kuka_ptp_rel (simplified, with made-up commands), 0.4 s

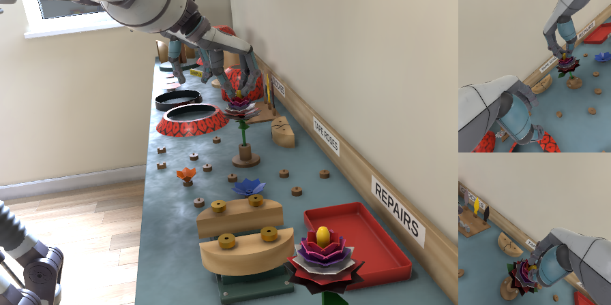R joints 111 31 -108 109 -135 61 -100, 717 30 201, 6 1 -100, 97 24 6, 10, tips 21 43 154, 34 73 155, 9 74 154. L joints 88 68 -83 129 45 -66 61, 598 237 195, 0 0 -100, -99 14 0, 47, tips 21 -24 153, 34 -92 155, 9 -92 155. Torso joints 516. Base. Camera 692 -1054 503, -1 92 -40, 99 -3 -10

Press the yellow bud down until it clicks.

R: GRIP(0.0)
R: SET_thumb({thumb_x 1.1, thumb_y 2.7, thumb_z -2.0})
R: SET_index({index_x -0.9, index_y 0.4, index_z 0.2})
R: SET_middle({middle_x 0.1, middle_y -0.2, middle_z -0.6})
